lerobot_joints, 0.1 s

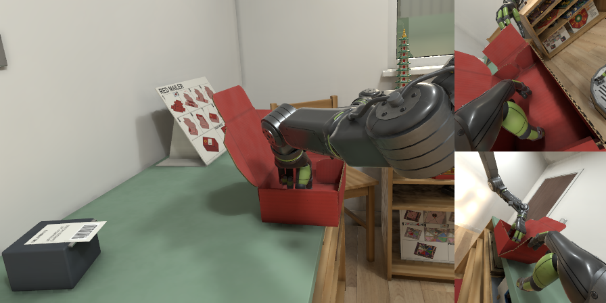R joints -6 39 6 92 117 -69 -84, 397 -256 867, 25 60 -76, 33 68 65, 72, tips 15 3 124, 24 89 125, 6 91 125, -10 40 66, -21 39 59. L joints 50 22 -68 77 -100 59 133, 469 5 796, 0 0 -100, -3 100 0, 77, tips 17 -1 125, 23 -94 125, 6 -91 124, -10 -41 65, -21 -39 59. Torso joints 451. Base. Camera 327 802 1132, 35 -90 -25, -94 -34 -10
{"right_j1.pos": -6.0, "right_j2.pos": 39.1, "right_j3.pos": 6.0, "right_j4.pos": 92.3, "right_j5.pos": 116.5, "right_j6.pos": -69.2, "right_j7.pos": -84.0, "right_grip.pos": 75, "right_thumb_x.pos": 14.9, "right_thumb_y.pos": 3.4, "right_thumb_z.pos": 124.3, "right_index_x.pos": 23.7, "right_index_y.pos": 89.4, "right_index_z.pos": 125.0, "right_middle_x.pos": 6.0, "right_middle_y.pos": 90.7, "right_middle_z.pos": 125.3, "right_ring_x.pos": -9.8, "right_ring_y.pos": 40.1, "right_ring_z.pos": 66.4, "right_little_x.pos": -20.9, "right_little_y.pos": 39.1, "right_little_z.pos": 59.2, "left_j1.pos": 50.4, "left_j2.pos": 22.0, "left_j3.pos": -67.9, "left_j4.pos": 77.0, "left_j5.pos": -100.0, "left_j6.pos": 58.7, "left_j7.pos": 132.5, "left_grip.pos": 80, "left_thumb_x.pos": 16.5, "left_thumb_y.pos": -0.5, "left_thumb_z.pos": 124.6, "left_index_x.pos": 22.8, "left_index_y.pos": -93.9, "left_index_z.pos": 125.3, "left_middle_x.pos": 5.8, "left_middle_y.pos": -91.3, "left_middle_z.pos": 124.1, "left_ring_x.pos": -9.6, "left_ring_y.pos": -40.7, "left_ring_z.pos": 64.9, "left_little_x.pos": -20.9, "left_little_y.pos": -39.2, "left_little_z.pos": 58.6, "t1.pos": 450.7, "forward.pos": 0.0, "left.pos": 0.0, "turn_left.pos": 0.0}

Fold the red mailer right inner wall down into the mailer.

{"right_j1.pos": 0.3, "right_j2.pos": 38.9, "right_j3.pos": 2.3, "right_j4.pos": 87.6, "right_j5.pos": 117.5, "right_j6.pos": -74.6, "right_j7.pos": -85.5, "right_grip.pos": 76, "right_thumb_x.pos": 15.0, "right_thumb_y.pos": 3.7, "right_thumb_z.pos": 124.3, "right_index_x.pos": 24.1, "right_index_y.pos": 90.7, "right_index_z.pos": 125.5, "right_middle_x.pos": 6.0, "right_middle_y.pos": 90.4, "right_middle_z.pos": 125.3, "right_ring_x.pos": -10.1, "right_ring_y.pos": 40.2, "right_ring_z.pos": 66.9, "right_little_x.pos": -20.6, "right_little_y.pos": 39.1, "right_little_z.pos": 59.0, "left_j1.pos": 50.1, "left_j2.pos": 21.4, "left_j3.pos": -68.8, "left_j4.pos": 75.7, "left_j5.pos": -100.6, "left_j6.pos": 59.1, "left_j7.pos": 132.0, "left_grip.pos": 81, "left_thumb_x.pos": 15.1, "left_thumb_y.pos": 0.2, "left_thumb_z.pos": 124.5, "left_index_x.pos": 24.0, "left_index_y.pos": -93.1, "left_index_z.pos": 125.6, "left_middle_x.pos": 6.6, "left_middle_y.pos": -93.0, "left_middle_z.pos": 125.1, "left_ring_x.pos": -9.7, "left_ring_y.pos": -40.7, "left_ring_z.pos": 65.0, "left_little_x.pos": -20.6, "left_little_y.pos": -39.3, "left_little_z.pos": 58.7, "t1.pos": 450.4, "forward.pos": 0.0, "left.pos": 0.0, "turn_left.pos": 0.0}
